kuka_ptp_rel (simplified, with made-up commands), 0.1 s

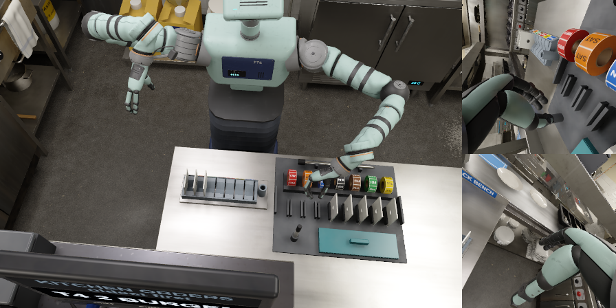R joints 132 95 -75 118 -131 131 -157, 396 -300 363, 0 0 -100, 92 -38 0, 81, tips 13 -10 103, 18 89 104, 3 90 105. L joints 66 79 -50 101 126 -58 -56, 557 250 124, 52 -2 -85, 1 100 -1, 17, tips 13 -25 105, 20 -54 106, 6 -54 105. Torso joints 230. Base. Camera 1071 10 1249, -50 -4 -87, -8 100 0

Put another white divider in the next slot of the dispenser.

R: PTP_REL {A1 -0.19, A2 0.05, A3 0.01, A4 0.12, A5 0.08, A6 -0.21, A7 0.19}
L: PTP_REL {A1 -0.87, A2 1.06, A3 0.10, A4 -2.54, A5 3.51, A6 -1.17, A7 -4.13}
L: GRIP(16.6)
